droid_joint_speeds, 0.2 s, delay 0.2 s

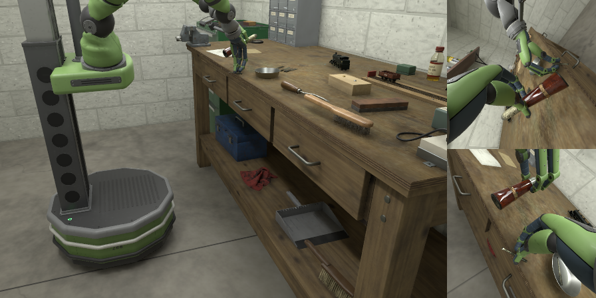R joints 30 30 24 116 -31 10 -23, 596 -266 918, -4 -3 -100, 82 57 -5, 10, tips 15 29 146, 24 54 144, 7 53 144. L joints 0 49 32 104 8 -9 -95, 673 -129 1008, 58 -18 -80, -5 97 -25, 23, tips 15 -24 147, 23 -62 144, 6 -62 144. Torso joints 498. Camera 90 -1688 1230, 27 87 -41, 95 -30 -1

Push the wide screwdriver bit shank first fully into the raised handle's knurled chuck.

[0.49, -0.05, 0.45, 0.15, 0.10, -0.22, -0.23, 0.92, 0.000, 0.000, 0.000, 0.000, 0.000, 0.000, 0.000, 0.000, 0.000, 0.00, 0.00, 0.00, 0.00, 0.00, 0.00, 0.00, 0.93, 0.000, 0.000, 0.000, 0.000, 0.000, 0.000, 0.000, 0.000, 0.000, 0.000]
